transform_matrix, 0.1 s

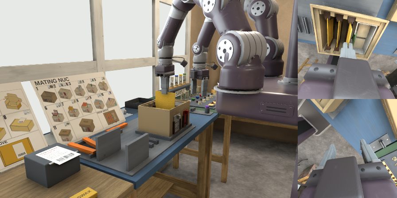R 370 -235 156, 0 0 -100, 90 -43 0, 70. L 445 -29 186, 0 0 -100, 7 -100 0, 2. Base. Camera -121 855 379, 58 -78 -21, -80 -60 -1
right matrix: 0.432 0.902 -0.004 0.370 0.902 -0.432 0.001 -0.235 -0.001 -0.004 -1.000 0.156; gripper: 0.070
left matrix: 0.998 0.069 0.002 0.445 0.069 -0.998 0.002 -0.029 0.002 -0.002 -1.000 0.186; gripper: 0.002
base: 0.000 0.000 0.000

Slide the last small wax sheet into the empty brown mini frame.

left matrix: 0.998 0.069 0.001 0.445 0.069 -0.998 0.003 -0.029 0.002 -0.003 -1.000 0.177; gripper: 0.000
base: 0.000 0.000 -0.001
